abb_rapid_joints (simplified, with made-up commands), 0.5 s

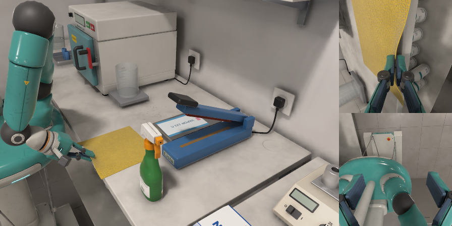R joints -30 1 88 -18 100 28, 346 -170 365, 0 0 -100, 0 -100 0, 96. L joints -20 40 142 -71 68 92, 312 269 23, 0 75 -66, 0 -66 -75, 2. Torso joints 535. Camera 1027 89 596, -71 49 -51, 56 83 2
T_ROB_R: MoveAbsJ [-29.9,1.4,88.2,-17.5,100.3,28.3], v10, fine, tool0;
T_ROB_R: g_MoveTo 96.0;
T_ROB_L: MoveAbsJ [-19.9,39.5,142.4,-71.1,68.1,92.1], v10, fine, tool0;
T_ROB_L: g_MoveTo 1.8;
Set_torso [534.7];

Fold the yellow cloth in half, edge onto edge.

T_ROB_L: MoveAbsJ [-9.7,14.1,144.6,-65.0,56.4,65.1], v300, fine, tool0;
T_ROB_L: g_MoveTo 0.0;
